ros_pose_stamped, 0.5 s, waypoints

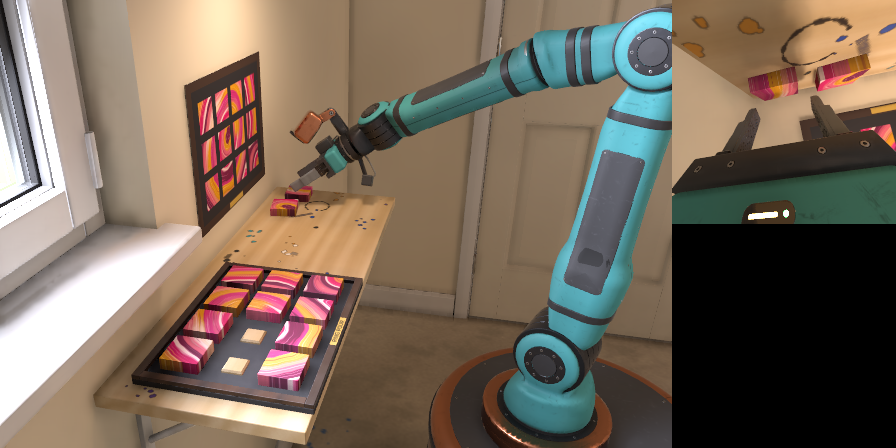R 590 -289 886, 80 -10 -59, 13 99 1, 72. Camera 495 991 1372, 1 -91 -42, -100 -1 0
pose: {position: {x: 0.5902, y: -0.2889, z: 0.8863}, orientation: {x: 0.058, y: 0.889, z: -0.025, w: 0.454}}
gripper: {position: 0.0719}

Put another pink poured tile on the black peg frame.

pose: {position: {x: 0.5896, y: -0.2933, z: 0.8752}, orientation: {x: 0.060, y: 0.889, z: -0.028, w: 0.453}}
